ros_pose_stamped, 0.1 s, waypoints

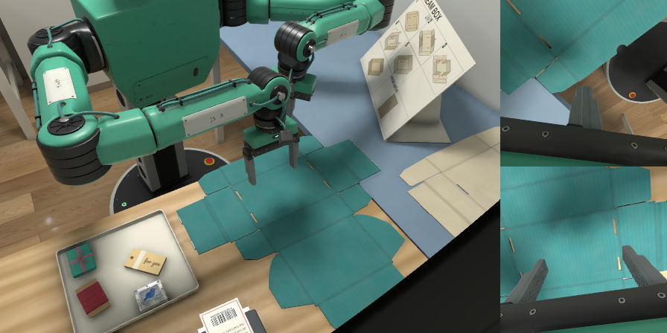R 555 32 911, 21 -3 -98, -13 -99 1, 100. L 436 175 927, 0 0 -100, -84 -55 0, 0. Base. Camera 1005 -369 1585, -54 40 -74, 59 81 1
right_pose: {position: {x: 0.5549, y: 0.0320, z: 0.9107}, orientation: {x: 0.992, y: -0.064, z: 0.105, w: 0.010}}
right_gripper: {position: 0.1000}
left_pose: {position: {x: 0.4359, y: 0.1745, z: 0.9275}, orientation: {x: -0.880, y: 0.475, z: 0.000, w: 0.001}}
left_gripper: {position: 0.0000}
base: {forward: 0.0000, left: 0.0000, turn_left: 0.000}

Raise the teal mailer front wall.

right_pose: {position: {x: 0.5542, y: 0.0323, z: 0.9107}, orientation: {x: 0.992, y: -0.064, z: 0.105, w: 0.009}}
left_pose: {position: {x: 0.4241, y: 0.1806, z: 0.9225}, orientation: {x: -0.803, y: 0.596, z: -0.001, w: 0.000}}
base: {forward: 0.0003, left: 0.0000, turn_left: -0.001}
